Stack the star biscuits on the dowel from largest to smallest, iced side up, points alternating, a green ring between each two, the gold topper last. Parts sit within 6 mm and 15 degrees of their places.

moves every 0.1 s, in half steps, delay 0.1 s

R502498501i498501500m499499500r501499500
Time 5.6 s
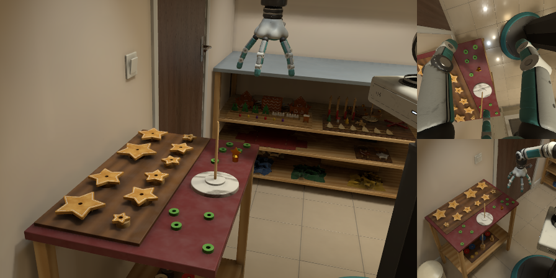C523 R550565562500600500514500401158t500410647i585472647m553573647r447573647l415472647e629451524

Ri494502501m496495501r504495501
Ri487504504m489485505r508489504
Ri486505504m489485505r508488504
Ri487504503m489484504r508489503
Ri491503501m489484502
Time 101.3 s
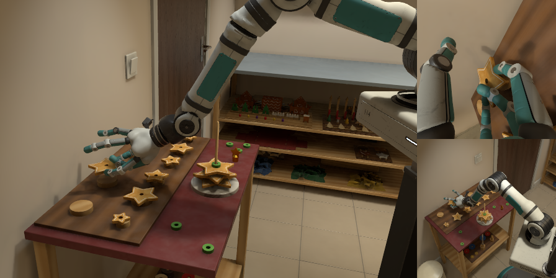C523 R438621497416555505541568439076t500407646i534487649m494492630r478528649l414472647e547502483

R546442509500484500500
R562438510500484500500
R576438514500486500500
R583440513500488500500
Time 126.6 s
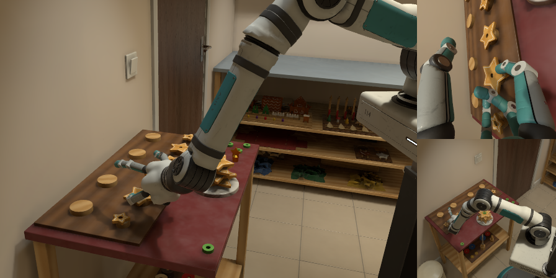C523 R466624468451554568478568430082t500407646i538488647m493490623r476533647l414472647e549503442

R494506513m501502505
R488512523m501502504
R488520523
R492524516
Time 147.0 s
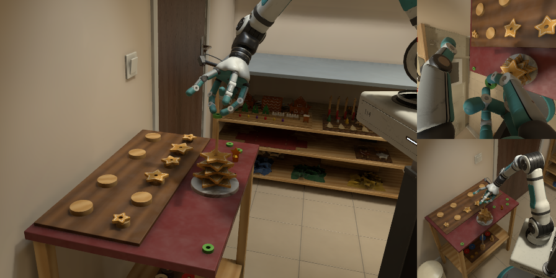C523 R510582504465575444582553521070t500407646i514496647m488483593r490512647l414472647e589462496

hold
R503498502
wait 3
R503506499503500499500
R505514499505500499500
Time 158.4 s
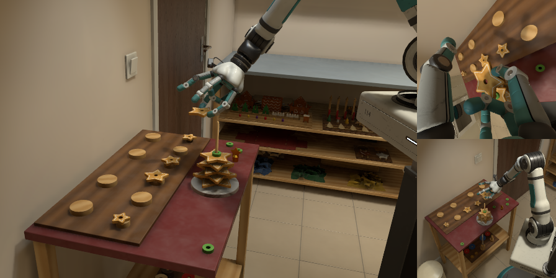C523 R503587523440576473580553473080t500407646i529489650m488483593r481523649l414472647e591461498

R538486430497506501500
R531498442
R522504460500502500500
R516504474
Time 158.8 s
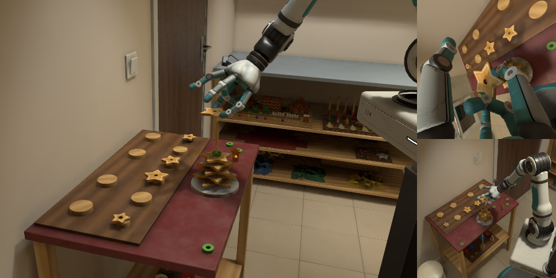C523 R512583506439575475579553469080t500407646i529489650m488483593r481523649l414472647e600454487

hold
R502500497498500499500
R500498500
hold
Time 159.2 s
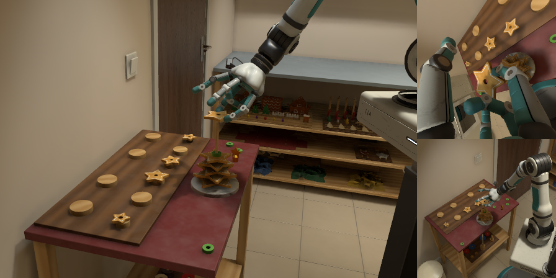C523 R513584504439575476579553468080t500407646i529489650m488483593r481523649l414472647e600454486

hold
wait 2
R502500501
R501500503
hold
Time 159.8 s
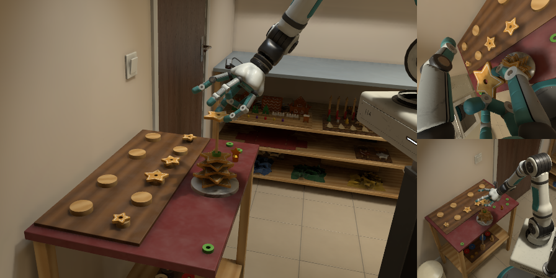C523 R513584504439576475579553468080t500407646i529489650m488483593r481523649l414472647e600454486

hold
hold
R503508499
R503516499502498501500
R500516500
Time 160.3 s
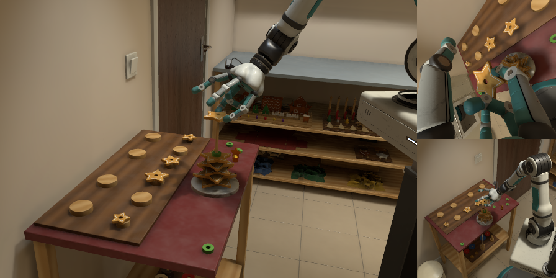C523 R513585504439576475579553468080t500407646i529489650m488483593r481523649l414472647e599454487

R500514500
R503512499
R503514499
R502520501
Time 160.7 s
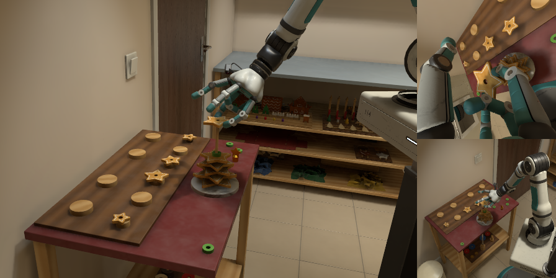C523 R513588504439576475579553469080t500407646i529489650m488483593r481523649l414472647e597455489

R502528501
R502540501
R503552499
R503556499
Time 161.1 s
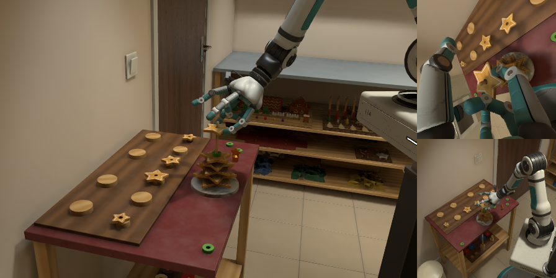C523 R513595504439576475579553469080t500407646i529489650m488483593r481523649l414472647e592458492

R502552501
R500544500
R500534500
R503524499
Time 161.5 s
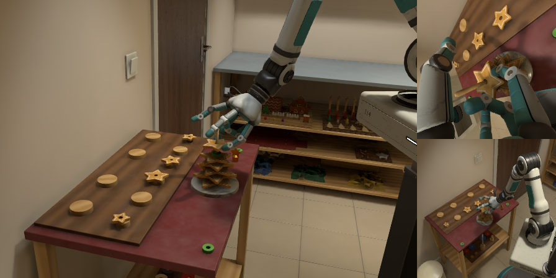C523 R513607504439576475579553469080t500407646i529489650m488483593r481523649l414472647e582466498

R503514499
R503506499
hold
hold
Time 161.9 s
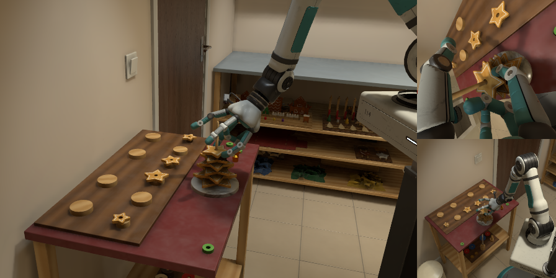C523 R513610504439575475579553469080t500407646i529489650m488483593r481523649l414472647e581468499

hold
Ri507498500r496506500
Ri510497500r494508500
hold
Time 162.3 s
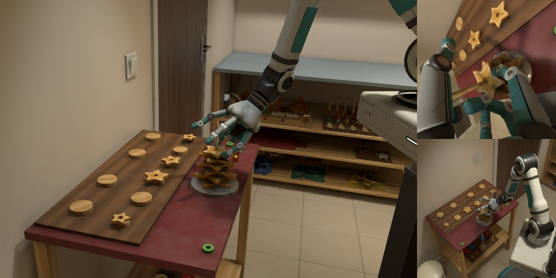C523 R513610504439576475579553469080t500407646i529489650m488483593r480523649l414472647e581468499

Ri506498499
Ri500501498r501501498
Ri498502498r503499498
Rr503499498
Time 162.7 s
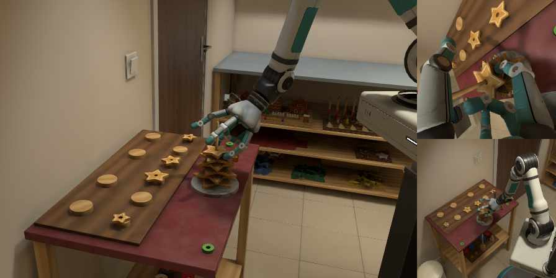C523 R513610504439576475579553469085t500407646i537487649m488483593r476530649l414472647e581468499

Ri498501499
hold
Ri499500499
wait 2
R502484501
R505470503
R515460509
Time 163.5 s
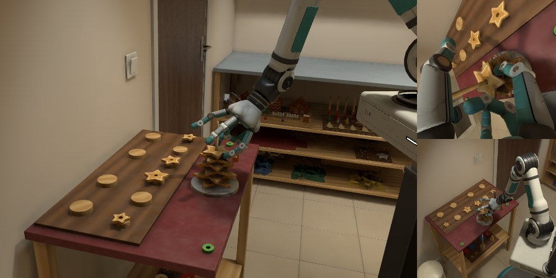C523 R513609504439576475579553469084t500407646i535489647m488483593r478529647l414472647e582467499

R528460519
R544464536500502500500
R556474551
R558490566498502499500
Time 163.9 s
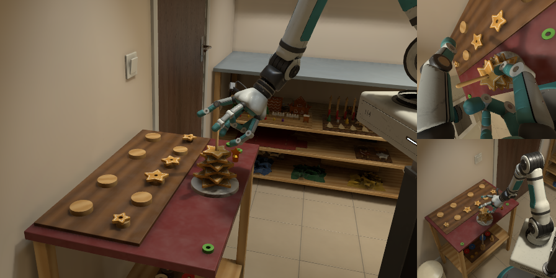C523 R518601509439576476579553469084t500407646i535489647m488483593r478529647l414472647e590461498

R555508576498504499500
R548528583500504500500
R538544587
R530552589500502500500
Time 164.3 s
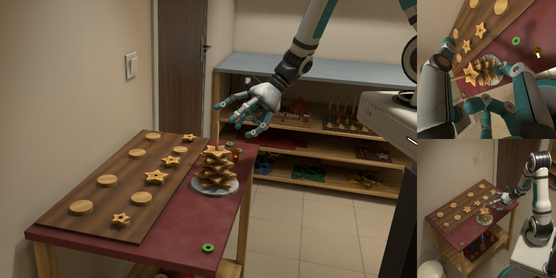C523 R530603525438575477578553466084t500407646i535489647m488483593r478529647l414472647e596463506

R524554587500504500500
R522556586
R521556585501504498500
R520552582
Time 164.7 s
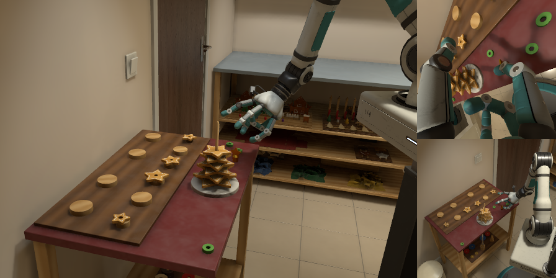C523 R536616546438575477577553465084t500407646i535489647m488483593r478529647l414472647e595478526

R519548577502504501500
R516542566
R512534554
R508522537
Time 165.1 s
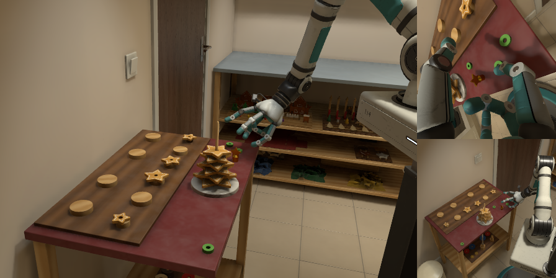C523 R539626561437575479576553463084t500407646i535489647m488483593r478529647l414472647e597487534

R505514522501502498500
R501506510
hold
R501498498
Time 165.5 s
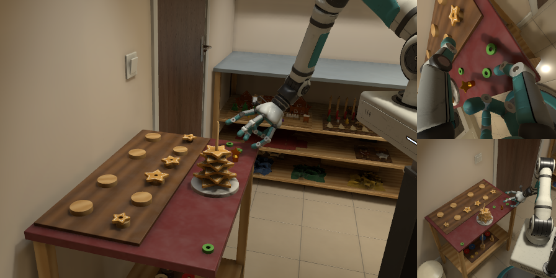C523 R540630567438575479576553463084t500407646i535489647m488483593r478529647l414472647e597491538

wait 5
R499498497
hold
hold
hold
R488504493
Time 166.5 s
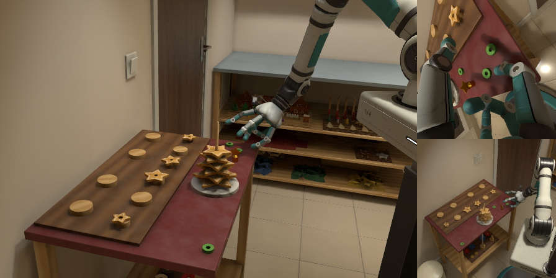C523 R540629567438576480576553463084t500407646i535489647m488483593r478529647l414472647e597491538

R472510488
R466516486
R471518489
R482516491
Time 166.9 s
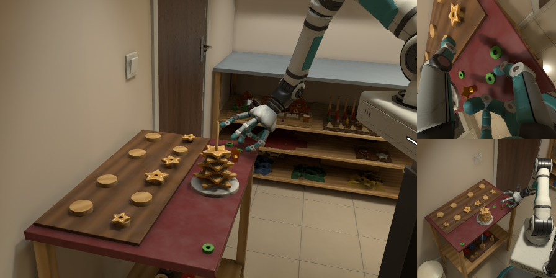C523 R534632565438576479576553463084t500407646i535489647m488483593r478529647l414472647e594493537

R491512495
hold
R501502498
hold
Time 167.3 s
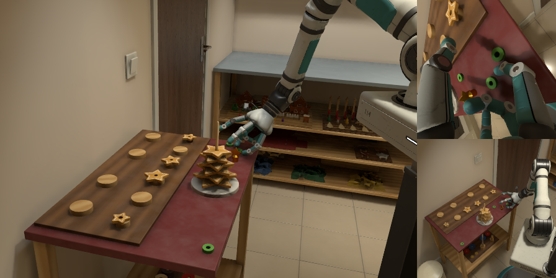C523 R532635564438576479576553463084t500407646i535489647m488483593r478529647l414472647e592496538

hold
Ri491503500r506492500
Ri493503501r505494501
Ri493503501r505494501
Ri493503501r505494501
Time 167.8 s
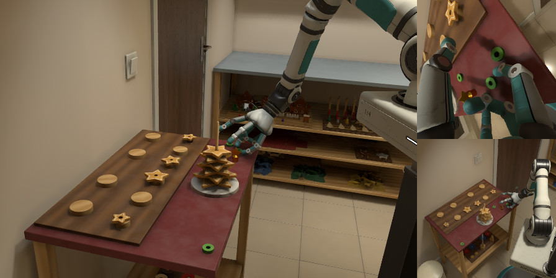C523 R532635564438576480576553463081t500407646i530490647m488483593r481525648l414472647e592496538

Ri492502501r505494501
Ri492502500r505493500
Ri491503499r506491498
Ri491503498
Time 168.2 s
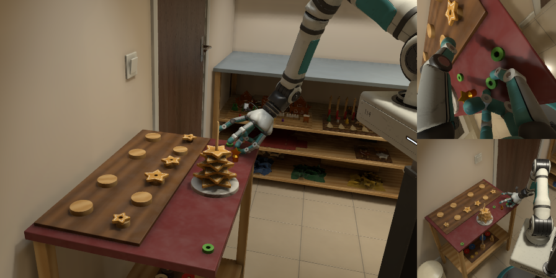C523 R532635564438576480576553463075t500407646i522493649m488483593r487519649l414472647e592496538

Rr504495498
hold
Ri497501499r502498499
Ri496502498r503498499
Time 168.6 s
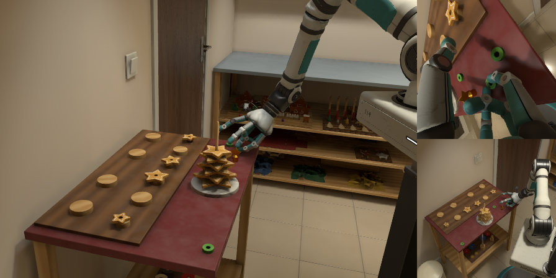C523 R532635564438576480576553463070t500407646i515495647m488483593r491512647l414472647e592496538

R501496498i495502497r504497498
R501488498i494503497r505496497
R501480498i493503496r506496496
R500468496i493504496r507495496
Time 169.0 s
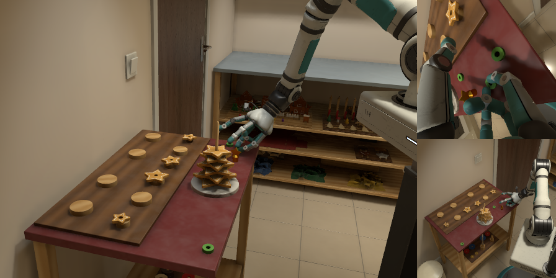C523 R532634564438576479576553463070t500407646i514495647m488483593r491512647l414472647e592495538

R499462495
R500474493
R500488496
hold
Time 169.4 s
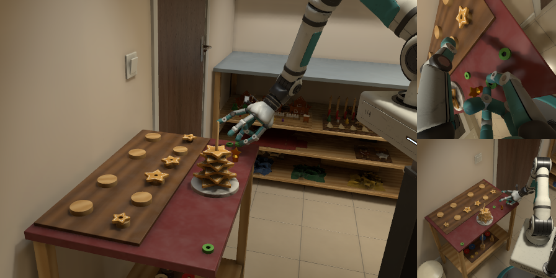C523 R532628563438576480576553463070t500407646i514494647m488483593r492513647l414472647e593490535

R500498500
R501496498
R500486496
R498474492502498501500
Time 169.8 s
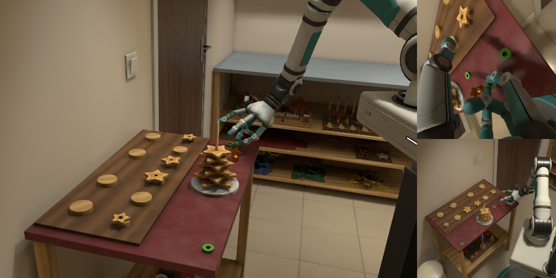C523 R532628563438576479576553463070t500407646i514494647m488483593r492513647l414472647e593490535

R496462484
R492452474500498500500
R488444462500496500500
R485440448
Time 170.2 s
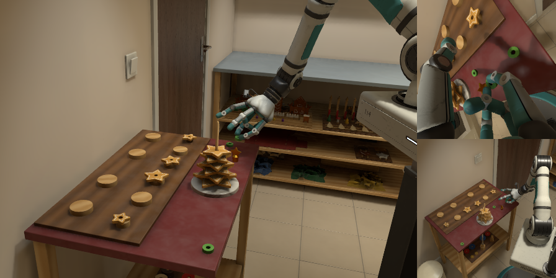C523 R530619559438576479577553464070t500407646i514494647m488483593r492513647l414472647e594481528

R480434436
R476432429498498499500
R473434425
R474436423499496502500
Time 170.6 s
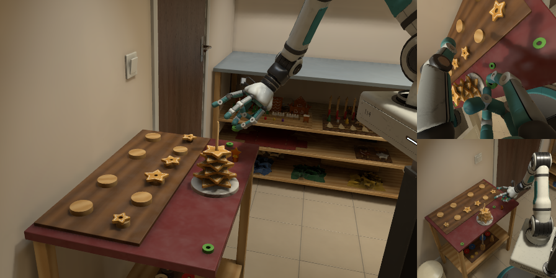C523 R526605546439576478578553465070t500407646i514494647m488483593r492513647l414472647e594469515

R475438422
R474440421
R473442418500498500500
R473444418500496500500
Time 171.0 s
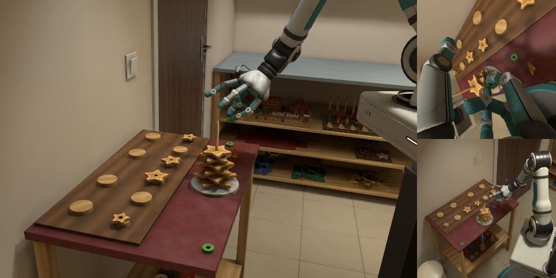C523 R521594531438575477578553466070t500407646i514494647m488483593r492513647l414472647e596461503

R473454418
R474464421
R477476430497498501500
R481484444
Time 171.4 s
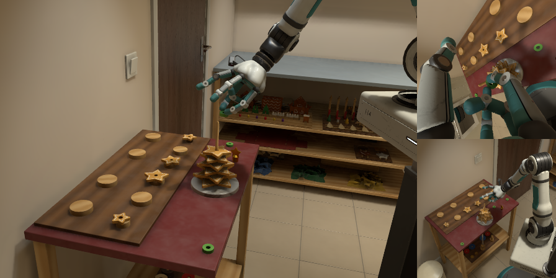C523 R514584513439576477578553468070t500407646i514494647m488483593r492513647l414472647e600455490

R486494461500498500500
R492498474
R498498487
R500498496
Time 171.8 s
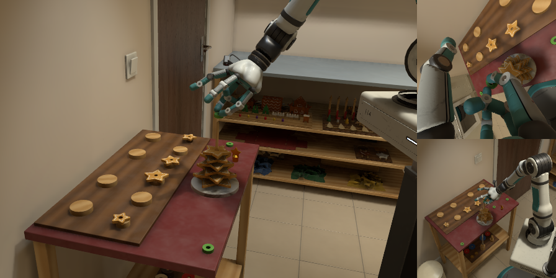C523 R511582503439576476579553468070t500407646i514494647m488483593r492513647l414472647e601453485

hold
hold
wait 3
R503500502
hold
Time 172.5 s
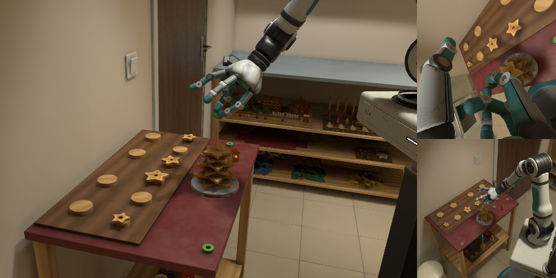C523 R511582503439576476579553468070t500407646i514494647m488483593r492513647l414472647e601453485

hold
hold
R502506501
R501514503
R499516502
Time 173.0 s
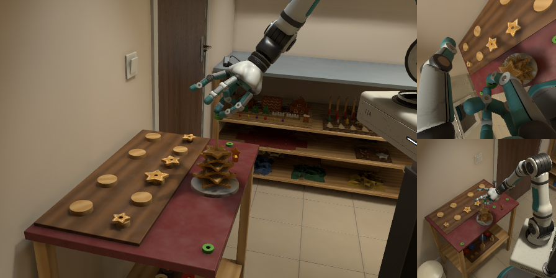C523 R511583503439576476579553468070t500407646i514494647m488483593r492513647l414472647e600453485

R500512500
R502510501
R503512499
R502518501
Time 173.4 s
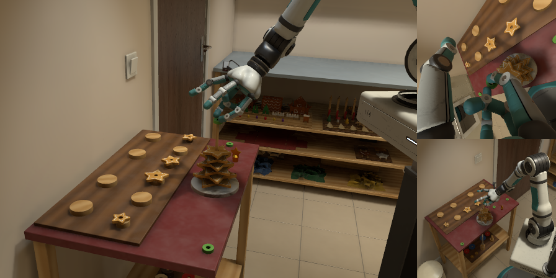C523 R511586504439576476579553468070t500407646i514494647m488483593r492513647l414472647e598455487

R502526501
R502538501
R501546498
R501550498
